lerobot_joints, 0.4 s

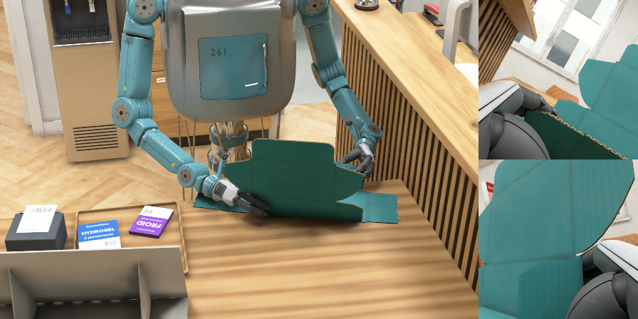R joints 21 16 -44 75 0 9 77, 515 12 825, 27 87 -42, 91 -9 39, 36, tips 17 22 124, 21 73 125, 4 74 124. L joints -14 16 10 89 130 -41 -45, 416 256 839, 45 -87 -19, -88 -41 -24, 64, tips 15 -8 125, 21 -86 125, 4 -86 125. Torso joints 330. Base. Camera 2038 -297 1913, -84 14 -52, 17 99 -1
{"right_j1.pos": 20.9, "right_j2.pos": 15.7, "right_j3.pos": -44.2, "right_j4.pos": 74.7, "right_j5.pos": -0.1, "right_j6.pos": 9.2, "right_j7.pos": 76.6, "right_grip.pos": 38, "right_thumb_x.pos": 16.6, "right_thumb_y.pos": 22.4, "right_thumb_z.pos": 123.6, "right_index_x.pos": 20.5, "right_index_y.pos": 73.2, "right_index_z.pos": 124.7, "right_middle_x.pos": 3.8, "right_middle_y.pos": 73.8, "right_middle_z.pos": 124.4, "left_j1.pos": -13.7, "left_j2.pos": 16.1, "left_j3.pos": 10.5, "left_j4.pos": 89.0, "left_j5.pos": 130.1, "left_j6.pos": -40.7, "left_j7.pos": -44.8, "left_grip.pos": 66, "left_thumb_x.pos": 15.0, "left_thumb_y.pos": -7.7, "left_thumb_z.pos": 124.6, "left_index_x.pos": 21.1, "left_index_y.pos": -86.4, "left_index_z.pos": 125.4, "left_middle_x.pos": 3.9, "left_middle_y.pos": -86.3, "left_middle_z.pos": 125.3, "t1.pos": 329.6, "forward.pos": 0.0, "left.pos": 0.0, "turn_left.pos": 0.0}

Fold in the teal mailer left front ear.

{"right_j1.pos": 20.8, "right_j2.pos": 15.6, "right_j3.pos": -44.0, "right_j4.pos": 74.7, "right_j5.pos": -0.1, "right_j6.pos": 9.2, "right_j7.pos": 76.4, "right_grip.pos": 36, "right_thumb_x.pos": 16.2, "right_thumb_y.pos": 21.2, "right_thumb_z.pos": 123.9, "right_index_x.pos": 20.5, "right_index_y.pos": 71.9, "right_index_z.pos": 124.4, "right_middle_x.pos": 3.8, "right_middle_y.pos": 71.3, "right_middle_z.pos": 124.6, "left_j1.pos": -19.6, "left_j2.pos": 13.8, "left_j3.pos": 12.5, "left_j4.pos": 93.0, "left_j5.pos": 130.4, "left_j6.pos": -42.5, "left_j7.pos": -46.5, "left_grip.pos": 66, "left_thumb_x.pos": 15.0, "left_thumb_y.pos": -7.4, "left_thumb_z.pos": 124.5, "left_index_x.pos": 21.0, "left_index_y.pos": -86.4, "left_index_z.pos": 125.4, "left_middle_x.pos": 4.0, "left_middle_y.pos": -85.8, "left_middle_z.pos": 125.0, "t1.pos": 329.7, "forward.pos": 0.0, "left.pos": -0.1, "turn_left.pos": 0.0}
